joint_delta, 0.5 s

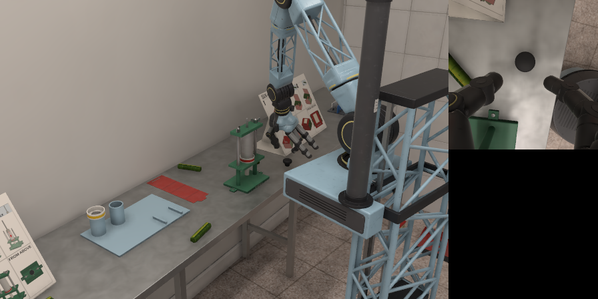R joints -1 36 -20 125 -2 12 151, 585 -211 881, 9 -24 -97, -96 -30 -2, 56, tips 0 -40 176, 30 125 157, 0 39 178, -30 123 158. Torso joints 537. Base. Camera -696 1162 1729, 70 -57 -42, -64 -77 -1

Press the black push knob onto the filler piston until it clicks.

R527567513483515446485501t500500500i500500500m500500500r500502498 B500500500
